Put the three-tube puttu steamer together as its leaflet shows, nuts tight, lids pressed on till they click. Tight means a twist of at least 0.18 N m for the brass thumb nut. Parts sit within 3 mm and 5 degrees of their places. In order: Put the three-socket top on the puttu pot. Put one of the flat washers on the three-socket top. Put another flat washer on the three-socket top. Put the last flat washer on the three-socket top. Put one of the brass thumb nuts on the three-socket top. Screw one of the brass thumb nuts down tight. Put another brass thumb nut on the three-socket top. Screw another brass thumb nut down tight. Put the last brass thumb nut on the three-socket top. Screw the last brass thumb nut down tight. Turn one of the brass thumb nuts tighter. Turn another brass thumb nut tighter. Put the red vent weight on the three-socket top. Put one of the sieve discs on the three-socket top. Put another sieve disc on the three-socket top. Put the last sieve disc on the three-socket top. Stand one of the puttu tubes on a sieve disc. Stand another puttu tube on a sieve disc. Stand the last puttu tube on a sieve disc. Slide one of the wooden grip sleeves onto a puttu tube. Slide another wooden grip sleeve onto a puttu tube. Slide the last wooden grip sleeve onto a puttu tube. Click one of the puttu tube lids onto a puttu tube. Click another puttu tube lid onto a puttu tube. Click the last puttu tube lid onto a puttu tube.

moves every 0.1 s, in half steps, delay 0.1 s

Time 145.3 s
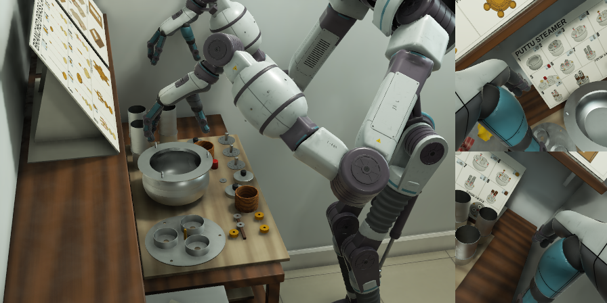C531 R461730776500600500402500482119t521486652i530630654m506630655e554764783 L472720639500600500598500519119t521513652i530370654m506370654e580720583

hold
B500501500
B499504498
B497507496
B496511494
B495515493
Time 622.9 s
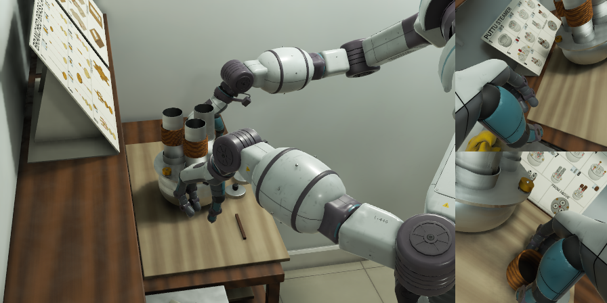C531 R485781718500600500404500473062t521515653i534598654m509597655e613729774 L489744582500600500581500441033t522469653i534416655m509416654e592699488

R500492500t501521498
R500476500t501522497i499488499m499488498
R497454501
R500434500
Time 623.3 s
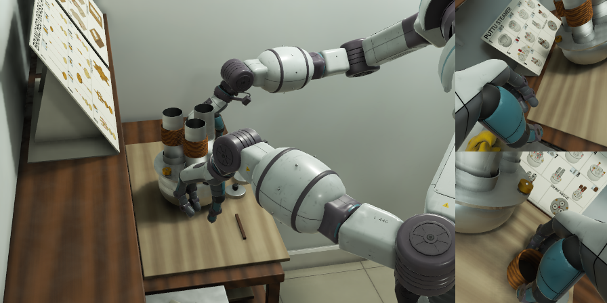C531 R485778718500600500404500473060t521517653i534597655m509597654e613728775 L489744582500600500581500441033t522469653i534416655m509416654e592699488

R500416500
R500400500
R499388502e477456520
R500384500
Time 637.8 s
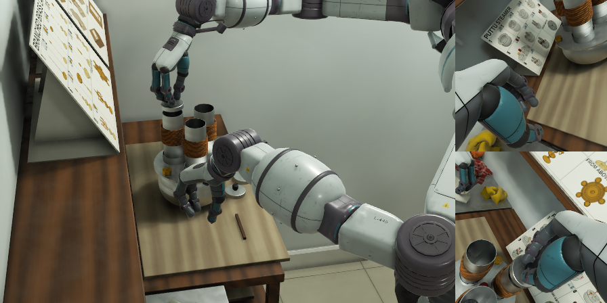C531 R466714672500600500431500428007t522544653i534572654m509571655e568677764 L488744582500600500581500441033t522469653i534416655m509416654e592699488

hold
Rt499510497
Ri499496499
hold
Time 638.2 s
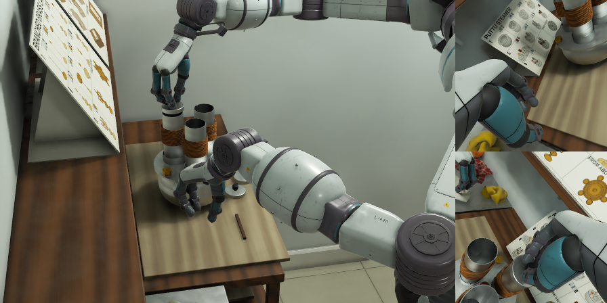C531 R466714672499600500431499428007t521544653i534572654m509571655e569677764 L489744582500600500581500441033t522469653i534416655m509416654e592699488

R500508500504500502500m499494498
R501514498506500505500t500511497
R502520496506500505500
R501520498505500502500
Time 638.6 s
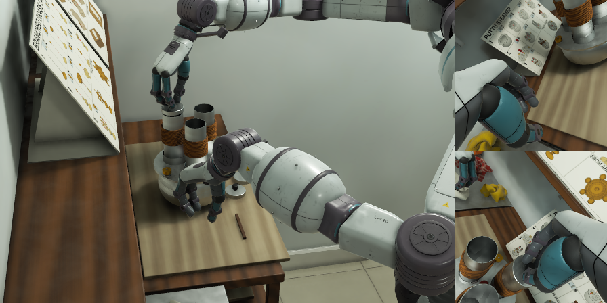C531 R466716672497600503431500428007t521544653i533572654m508571655e569678764 L489744582500600500581500441033t522469653i534416655m509416654e592699488

R501520498
R500518500502500501500
R500518500
R500522500m500494497
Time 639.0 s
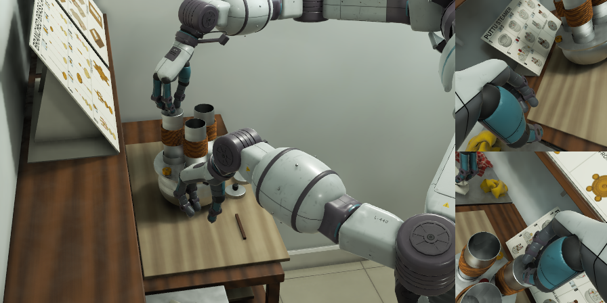C531 R466719672496600504431501428007t521544653i533571654m508570655e569679764 L489743582500600500581500441033t522469653i534416655m509416654e592699488

R500526500t500512496i499495498
R499528502
R497528501t502512496m500494497
hold
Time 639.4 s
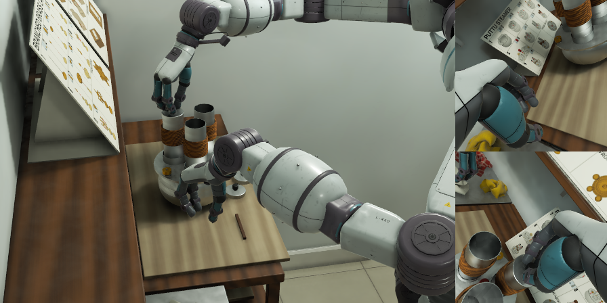C531 R466719672496600504430500428007t521544653i533571654m509570655e569679764 L489744582500600500581500441033t522469653i534416655m509416654e592699488

R499520502
R499510502
R499500502
R499490502
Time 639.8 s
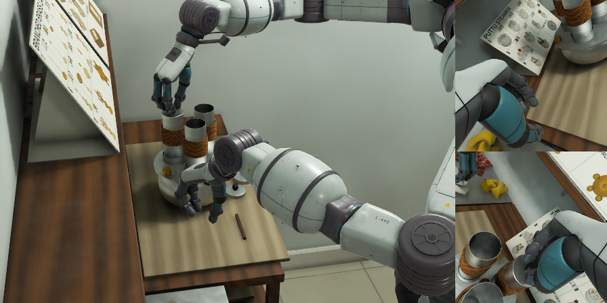C531 R466719672497600504431501428007t521544653i533571654m509570654e568679764 L489744582500600500581500441033t522469653i534416655m509416654e592700488

R500484500e498484504
R500480500t500511497i499496499m500495498
R500486500t500512497i499495499m500494498
R500492500t500509498i499496499m500495498
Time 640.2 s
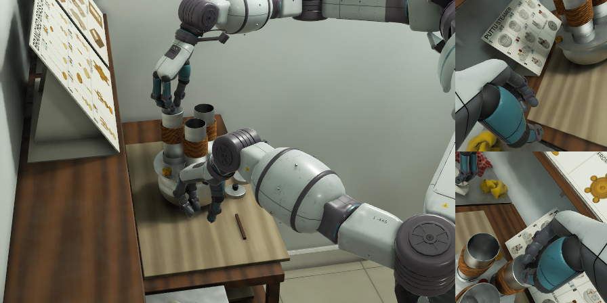C531 R466717672496600505431501428007t522544653i533571654m509570655e568677764 L489743582500600500581500441033t522469653i534416655m509416654e592699488

hold
hold
Rt500511497
Rt500512496i499495498m499493497
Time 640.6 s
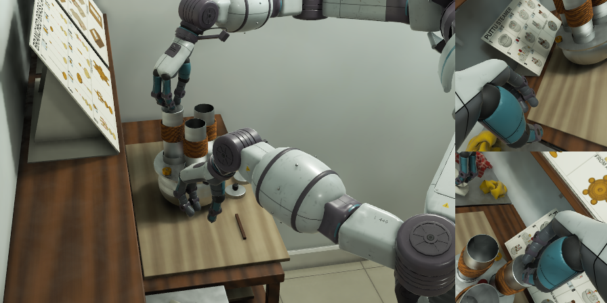C531 R466716672496600505431501428007t522544653i533571654m509571655e568677764 L488743582500600500581500441033t522469653i534416655m509416654e592699488

hold
R500504500
R497510501
R497516501
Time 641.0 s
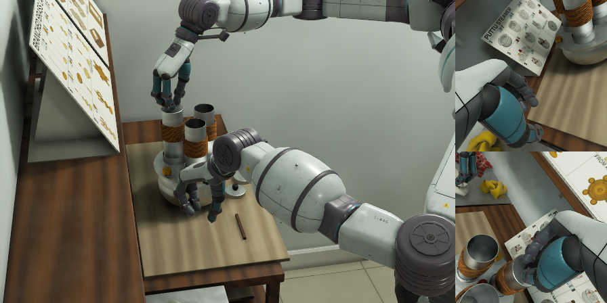C531 R466717672496600505431501428006t522544653i533571654m508570655e568677764 L489743582500600500581500441033t522469653i534416655m509416654e592699488

R497516501
R498512499
R500506500
hold
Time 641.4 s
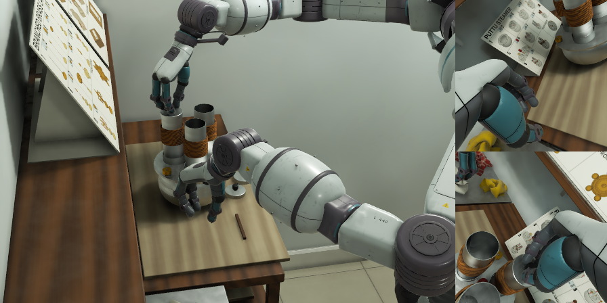C531 R465719672496600505431501428006t522544653i533571654m508570655e568678764 L489743582500600500581500441033t522469653i534416655m509416654e592699488

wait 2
Rt499509498i499496499m500495498
Rt500503499i500499499m500498499
Rt500499500i500501500m500501500
hold
Rt500499500i500501500m500501500
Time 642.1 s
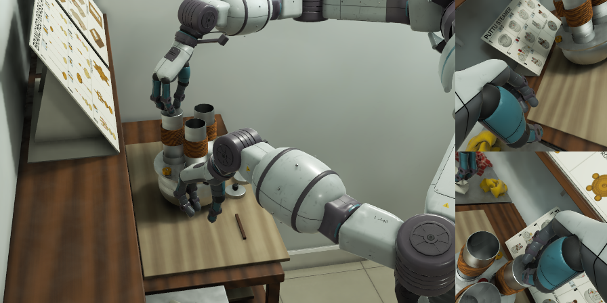C531 R465719672496600505431501428010t522542653i534573654m508571655e568678764 L489744582500600500581500441033t522469653i534416655m509416654e592699488

Ri500501500m500501500
Rt500497500i500504500m500504500
Rt499493500i500508501m500510500
Rt499492500i500510501
Rt499493500i500509501m500504500
R500500500i500507501
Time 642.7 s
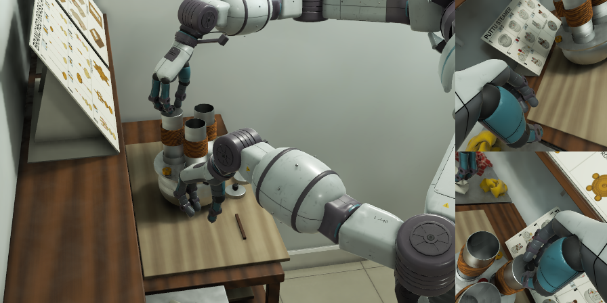C531 R465719672496600505431501428024t522536653i533580654m508581655e568678764 L489744582500600500581500441033t522469653i534416655m509416654e592699488

R504486502t499500500i500505500
R511470505500498500500t500502500i500503500
R535460514500492500500t500503500i500498500m501500500
R562466524498484499500i500495500
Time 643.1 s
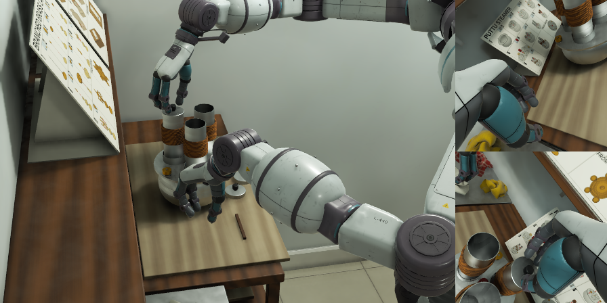C531 R467715673496600505431501427028t521535653i533586655m508580655e570677766 L488744582500600500581500441033t522469653i534416655m509416654e592699488

R590484534497474497500i500494500e552498559
R607502540497468497500e564504567
R614514543497464497500e572510568
R617524542498462495500
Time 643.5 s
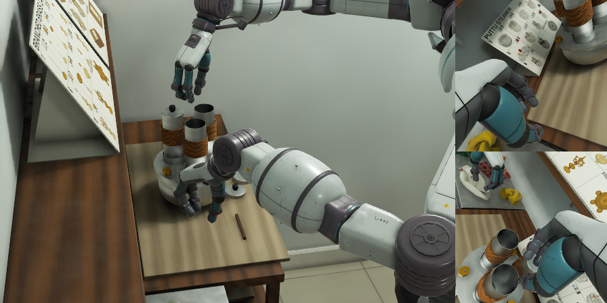C531 R485713679496600503446500416023t521536653i533580655m509580655e582677779 L489743582500600500581500441033t522469653i534416655m509416654e592699488

R612536543498462495500
R608550538498462495500
R592574533499462493500
R572596526499462493500e544532520
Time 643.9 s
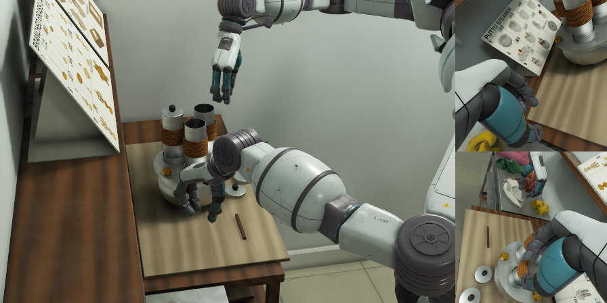C531 R507720687496600501469500405023t521536653i533579655m509580655e596682789 L489744582500600500581500441033t522469653i534416655m509416654e592699488

R545616516499464493500e523540504
R523624508498468495500e507546490
R508630502500480496500e500554485
R502626501e503550484
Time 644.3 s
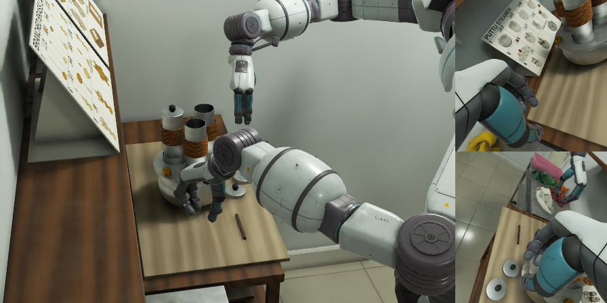C531 R516744690500600500492500400023t521536653i533579655m509580655e599691788 L489744582500600500581500441033t522469653i534416655m509416654e592699488

R501618498e505546485
R502608501e507542485
R502594501e506536487
R502576501e504530491
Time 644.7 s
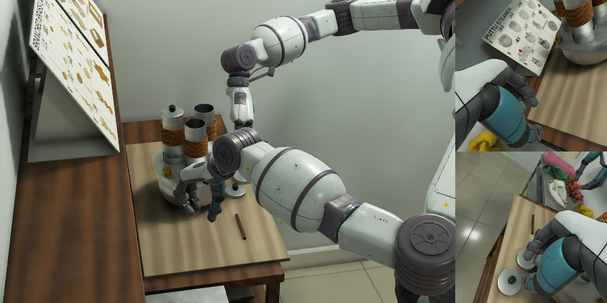C531 R516767690501600500493501400023t521536653i533579655m509580655e600700785 L489743582500600500581500441033t522469653i534416655m509416654e592699488

R498552499e502520492
R501538498
R500518500
hold
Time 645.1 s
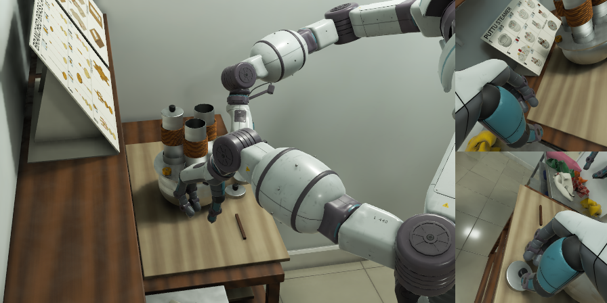C531 R516777690500600501493501400023t521536653i533579655m509580655e600703783 L488743582500600500581500441033t522469653i534416655m509416654e592699488

hold
hold
hold
R498514499
R498528499498500499500
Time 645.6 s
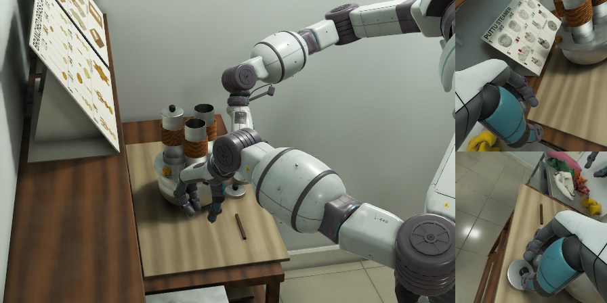C531 R516777690500600501493501400023t521536653i533579655m509580655e601704783 L489744582500600500581500441033t522469653i534416655m509416654e592699488

R500534500
R500528500
R500516500
hold
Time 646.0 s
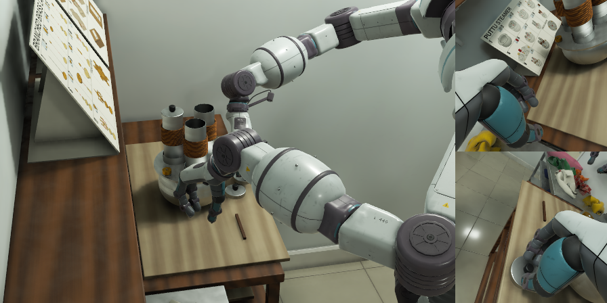C531 R516783690501600500493500400023t521536653i533579655m509580655e601707782 L489744582500600500581500441033t522469653i534416655m509416654e592699488

R500500500
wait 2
Rt500503500i500496500m500496500
Rt500504500i500495500m500494500
Rt500504500i500494500m500494500
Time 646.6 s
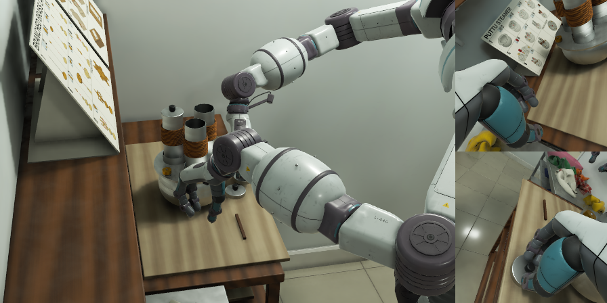C531 R516784690501600500493500400020t521538653i533577655m509578655e601707782 L489744582500600500581500441033t522469653i534416655m509416654e592699488

Rt500504500i500494500m500494500
Rt500504500i500494500m500494500
Rt500504500i500494500m500494500
Rt500503499i500498499m499498499
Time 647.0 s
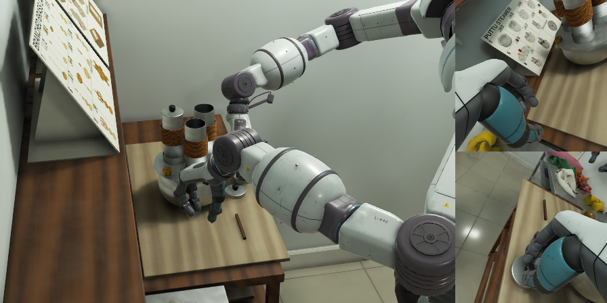C531 R516784690501600500493500400010t521541654i534571655m510571655e601707782 L489744582500600500581500441033t522469653i534416655m509416654e592699488

Rt501508497i499497498m499497497
Rt501512496i499496498m499496497
Ri499495498
R500492500t501511497i499494498m500495498
